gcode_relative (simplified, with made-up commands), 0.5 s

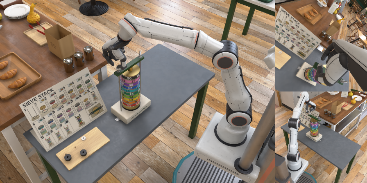R 663 175 395, -16 0 -99, 97 -19 -15, 14, tips 24 41 155, 24 92 156, 9 61 101, -14 57 89, -30 55 80. Base. Camera 7 1006 1303, 38 -59 -72, -84 -54 0

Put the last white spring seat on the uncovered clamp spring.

G91 G1 X25.2 Y68.6 Z-44.4 A0.9 B-0.8 C3.9 S17.8
M100 (middle) 0.0 -0.4 1.8
M100 (ring) 0.1 -0.1 2.4
M100 (little) -0.4 -0.1 2.9
